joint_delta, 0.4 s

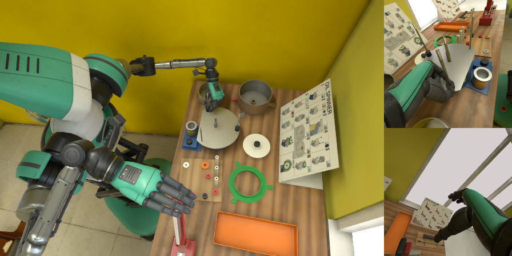R joints 133 63 -80 123 -113 93 -116, 452 -219 571, 49 -9 -87, 85 -15 50, 96, tips 15 -12 123, 21 106 124, 4 106 125, -13 107 122, -28 104 102. L joints 13 50 2 88 92 -86 -36, 424 342 108, -29 -32 -90, -73 68 0, 8, tips 15 -31 124, 15 -63 125, 7 -45 63, -10 -42 56, -22 -42 51. Torso joints 289. Base. Camera 574 -343 1129, -18 47 -86, 97 21 -8

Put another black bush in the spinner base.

L501504504508503496508505t500503500i500497500m500500501r500501501l501500500 B500500500
